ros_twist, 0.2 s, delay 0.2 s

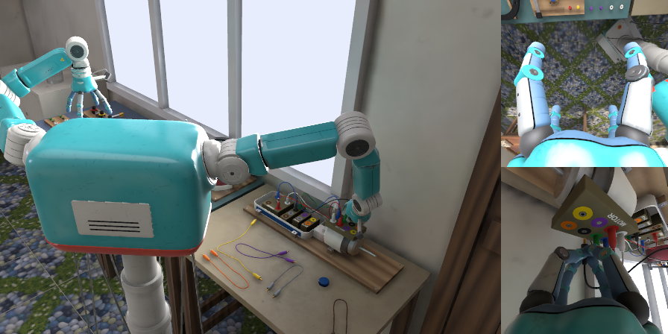R 264 -681 170, 65 -2 -76, 58 67 47, 2, tips 0 -2 120, 6 0 123, 0 13 120, -13 0 120. L 406 259 474, 1 0 -100, 0 -100 0, 126, tips 0 73 123, 73 0 123, 0 -73 123, -73 0 123. Base. Camera -930 -368 1046, 86 4 -50, 5 -100 2

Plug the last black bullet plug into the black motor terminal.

right_twist: {linear: {x: 0.001, y: 0.000, z: -0.021}, angular: {x: 0.00, y: 0.00, z: 0.00}}
right_gripper: {position: 0.000}
right_thumb: {thumb_x: 0.000, thumb_y: 0.000, thumb_z: 0.000}
right_index: {index_x: 0.000, index_y: 0.000, index_z: 0.000}
right_middle: {middle_x: 0.000, middle_y: 0.000, middle_z: 0.000}
right_ring: {ring_x: 0.000, ring_y: 0.000, ring_z: 0.000}
left_twist: {linear: {x: 0.000, y: 0.000, z: 0.000}, angular: {x: 0.00, y: 0.00, z: 0.00}}
left_gripper: {position: 0.126}
left_thumb: {thumb_x: 0.000, thumb_y: 0.000, thumb_z: 0.000}
left_index: {index_x: 0.000, index_y: 0.000, index_z: 0.000}
left_middle: {middle_x: 0.000, middle_y: 0.000, middle_z: 0.000}
left_ring: {ring_x: 0.000, ring_y: 0.000, ring_z: 0.000}
cmd_vel: {linear: {x: 0.000, y: 0.000}, angular: {z: 0.00}}
